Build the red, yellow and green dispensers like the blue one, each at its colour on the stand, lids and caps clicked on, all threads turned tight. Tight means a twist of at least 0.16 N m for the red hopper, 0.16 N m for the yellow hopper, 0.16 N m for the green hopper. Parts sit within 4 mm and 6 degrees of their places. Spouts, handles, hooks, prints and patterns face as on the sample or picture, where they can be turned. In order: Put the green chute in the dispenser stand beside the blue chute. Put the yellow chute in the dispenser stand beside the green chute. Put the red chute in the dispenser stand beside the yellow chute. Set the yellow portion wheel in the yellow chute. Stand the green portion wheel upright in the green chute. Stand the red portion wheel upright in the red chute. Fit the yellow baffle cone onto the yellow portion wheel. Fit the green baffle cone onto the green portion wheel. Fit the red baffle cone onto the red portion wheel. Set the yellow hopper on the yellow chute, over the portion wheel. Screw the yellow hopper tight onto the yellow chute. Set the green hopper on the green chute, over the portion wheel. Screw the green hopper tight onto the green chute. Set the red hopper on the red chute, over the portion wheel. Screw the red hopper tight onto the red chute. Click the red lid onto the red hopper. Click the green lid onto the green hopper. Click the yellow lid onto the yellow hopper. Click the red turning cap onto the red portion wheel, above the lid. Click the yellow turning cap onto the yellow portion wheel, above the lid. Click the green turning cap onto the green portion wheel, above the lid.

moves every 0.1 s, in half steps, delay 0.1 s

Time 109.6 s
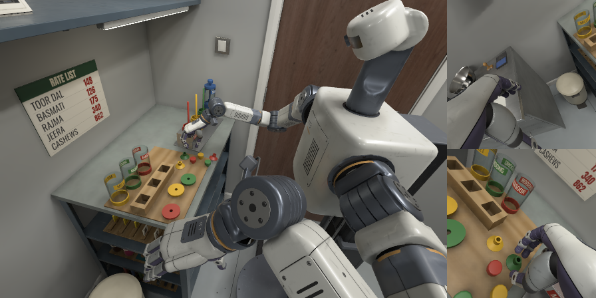C537 R470660461497599488401496489031t515524624i524570625m506570625r490540566l478539560e573635487 L493600298500600500600500493096t515512623i521394624m504394625r487393622l472396602e563573230

R461514476478516496500
R459518472475516495500
R459518472477516494500
R464520476479514495500
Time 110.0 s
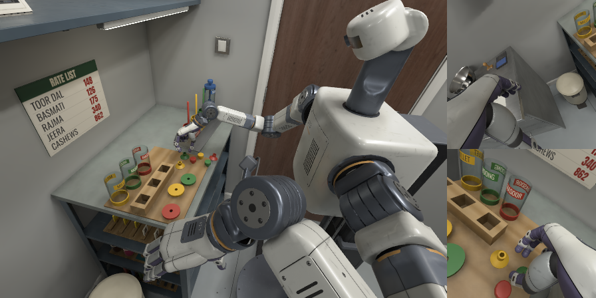C537 R462663455498596471400499501032t515524624i524571626m506570625r490540566l478539560e566639481 L493600298500600500600500493096t515512623i521394624m504394625r487393622l472396602e563573230

R478522481486510497500
R491524487
R500516493
hold
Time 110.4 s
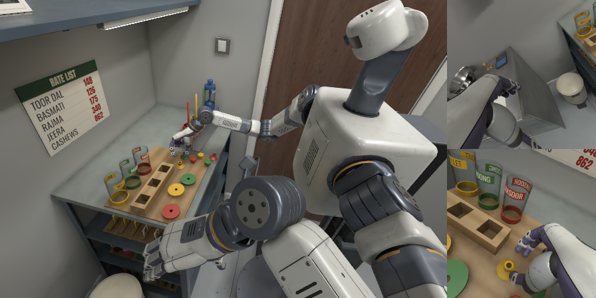C537 R459667452498594466400500506032t515524624i524571626m506570625r490540566l478539560e564642477 L493600298500600500600500493096t515512623i521394624m504394625r487393622l472396602e563573230

R500500500
hold
R500502500
R499512496
R499522491
R498528489
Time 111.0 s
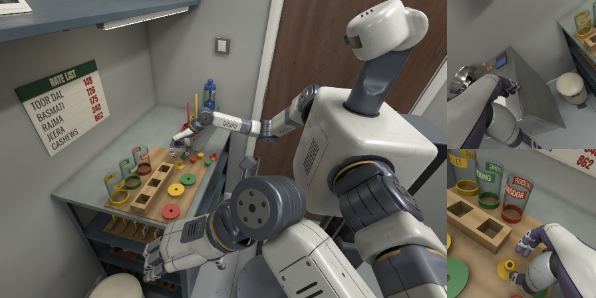C537 R459669451498594466400500506032t515524624i524571626m506570625r490540566l478539560e564642476 L493600298500600500600500493096t515512623i521394624m504394625r487393622l472396602e563573230

R499528491t500505500i500495500m500496500
R499526491
R500522493t500505500i500494500m500496500
R499514496t500504500i500494500m500496500
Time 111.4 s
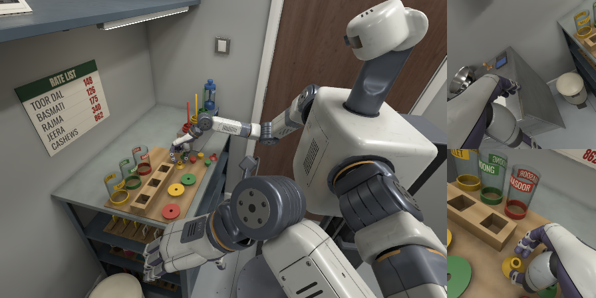C537 R459674450498594466400500506024t515528624i524566626m506567625r490540566l478539560e565644474 L493600298500600500600500493096t515512623i521394624m504394625r487393622l472396602e563573230

Rt500504500i500494500m500496500
Rt500504500i500494500m500496500
Rt500504500i500494500m500495500
Rt500499500i500499500m500496500
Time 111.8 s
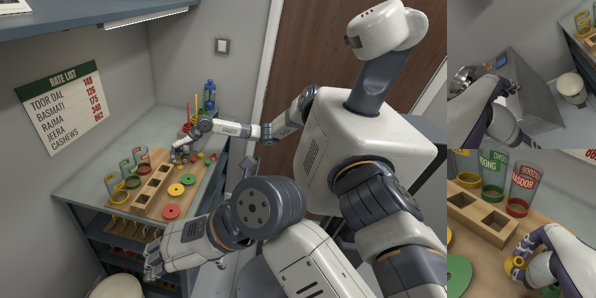C537 R459676449498594466400500506015t515531624i524560626m506562625r490540566l478539560e565644474 L493600298500600500600500493096t515512623i521394624m504394625r487393622l472396602e563573230

Rt500499500m500495500
Rm500495500
Rt500503499i500497499m500501500
R500492500t501508498i499495499m500499499r500500499l501500499
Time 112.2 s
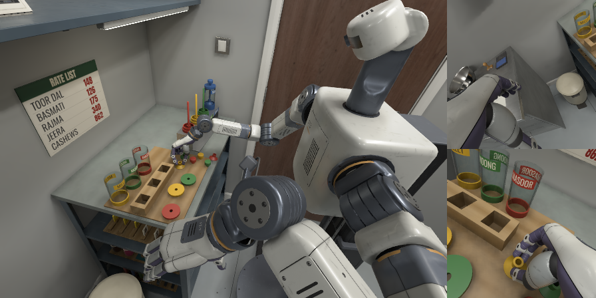C537 R459676449498594466400500506014t515529625i524560626m506558626r490540566l478539560e565644474 L493600298500600500600500493096t515512623i521394624m504394625r487393622l472396602e563573230

R500484500t501512497i499493498m500497498r500500497l501500497
R500474500t501513497i498493498m500495498
R500470500t501510497m500496498r500500497
R500472500t501508498i499494498m500497499r500500497l501500497
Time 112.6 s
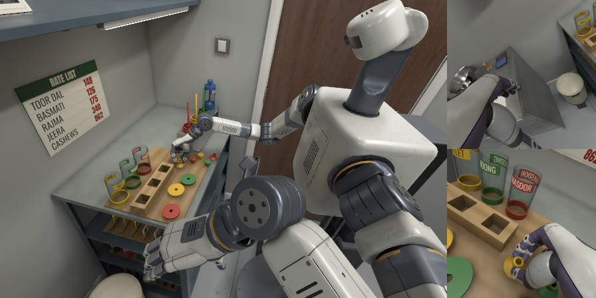C537 R459672449498594466400500506011t515532624i524559626m506558625r490540563l479539557e564643475 L493600298500600500600500493096t515512623i521394624m504394625r487393622l472396602e563573230

R500478500
Rr500500497
R500496500r500500497l500500498
hold
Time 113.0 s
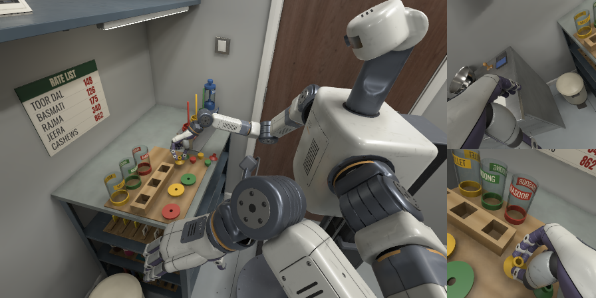C537 R459668449498594466400500506011t515532624i524558626m507558625r490540560l479539555e564643476 L493600298500600500600500493096t515512623i521394624m504394625r487393622l472396602e563573230

hold
R501486509500504500500r500501498l500501498
R504468519500510500500
R505444533500518500500
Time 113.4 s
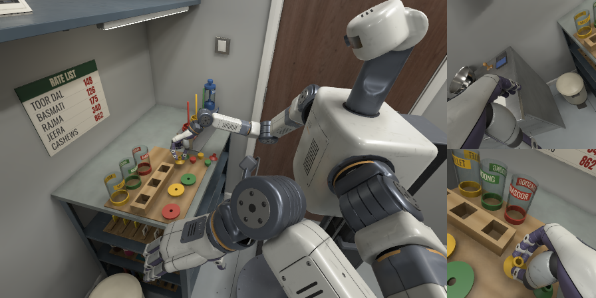C537 R459666450497594466400500508011t514532624i524558626m507558625r490540558l479540552e564642477 L493600298500600500600500493096t515512623i521394624m504394625r487393622l472396602e563573230

R508426543500522500500
R511412551502526499500t502508498r499501499l500501499
R510408554502528499500
R510406554502528499500t502509498i498494498r499502499
